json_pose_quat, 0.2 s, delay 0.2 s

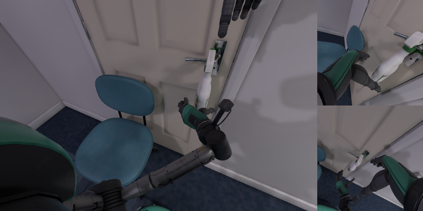R 485 58 1198, 0 0 -100, 100 0 0, 96, tips 15 -12 123, 21 106 124, 4 106 125, -13 107 122, -28 104 102. L 533 84 887, 90 -5 -43, -6 -100 -1, 96, tips 15 12 123, 21 -106 124, 4 -106 125, -13 -107 122, -28 -104 102. Camera 132 38 1291, 60 34 -72, 44 -89 -6
{"right": {"position": [0.485, 0.058, 1.198], "rotation": [0.000, -0.707, -0.707, 0.000], "gripper": 0.096, "thumb": [0.015, -0.012, 0.123], "index": [0.021, 0.106, 0.124], "middle": [0.004, 0.106, 0.125], "ring": [-0.013, 0.107, 0.122], "little": [-0.028, 0.104, 0.102]}, "left": {"position": [0.533, 0.084, 0.887], "rotation": [0.014, 0.844, -0.028, 0.535], "gripper": 0.096, "thumb": [0.015, 0.012, 0.123], "index": [0.021, -0.106, 0.124], "middle": [0.004, -0.106, 0.125], "ring": [-0.013, -0.107, 0.122], "little": [-0.028, -0.104, 0.102]}}

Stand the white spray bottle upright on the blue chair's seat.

{"left": {"position": [0.581, 0.087, 0.876], "rotation": [0.012, 0.844, -0.025, 0.535], "gripper": 0.095, "thumb": [0.015, 0.010, 0.124], "index": [0.021, -0.103, 0.125], "middle": [0.004, -0.103, 0.125], "ring": [-0.013, -0.103, 0.122], "little": [-0.028, -0.103, 0.104]}}
